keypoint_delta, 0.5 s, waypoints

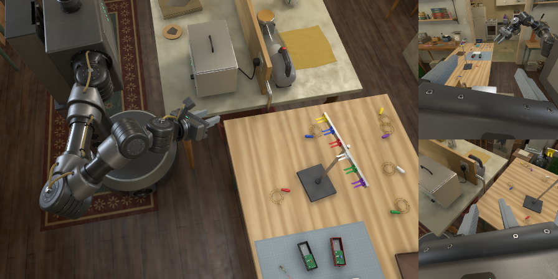R -18 874 499, 62 54 57, 76 -24 -60, 39. L -115 723 1080, 28 11 -95, -93 28 -24, 110. Base. Camera 1263, -2 90 43, 100 2 0

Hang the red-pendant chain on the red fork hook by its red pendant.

R614638494509555420472567387 L500500500
